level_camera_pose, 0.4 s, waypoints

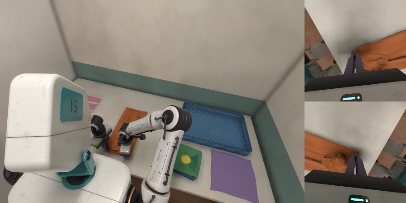R -94 863 439, -4 100 5, -5 5 -100, 7. L -221 862 472, 6 100 3, 44 -6 90, 6. Base. Camera 887, 5 69 72, 100 -7 0
R477716360496600505495505400007 L445716368506600503544494590006 B500500500

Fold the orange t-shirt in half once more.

R477707363496600506496506400002 L445707371507600504545494589001 B499500500
